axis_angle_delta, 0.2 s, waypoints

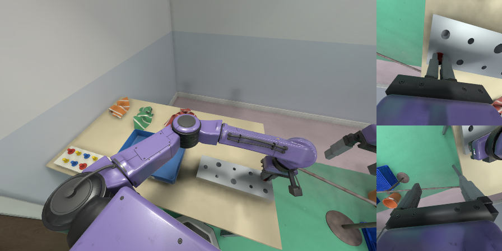R 497 -311 1041, 0 0 -100, 0 100 0, 94. L 443 -160 856, 3 -1 -100, -23 97 -2, 11. Base. Head 28 48. Camera 118 38 1389, 59 31 -74, 47 -88 0

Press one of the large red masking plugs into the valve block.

right position: 0.1 0.0 0.0; rotation: 0.24 0.90 0.37 0.1
left position: 0.1 0.0 -1.1; rotation: 0.34 0.94 0.05 0.6; gripper: 0.0
base: 0.0 0.0 0.0
